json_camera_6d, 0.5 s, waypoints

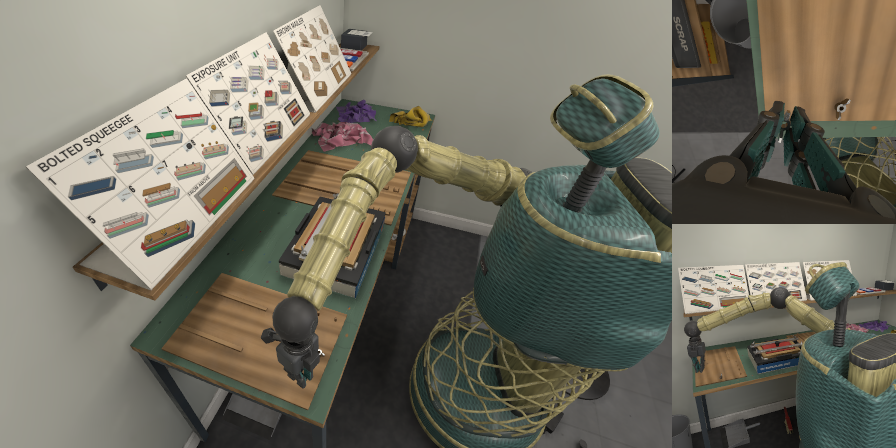R -85 354 852, -3 74 68, 62 -52 59, 12. Camera 937, 2 -74 -68
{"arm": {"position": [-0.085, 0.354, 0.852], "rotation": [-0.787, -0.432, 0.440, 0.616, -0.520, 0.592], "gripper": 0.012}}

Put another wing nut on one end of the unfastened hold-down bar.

{"arm": {"position": [-0.054, 0.248, 0.893], "rotation": [-0.778, -0.440, 0.449, 0.628, -0.515, 0.583], "gripper": 0.000}}
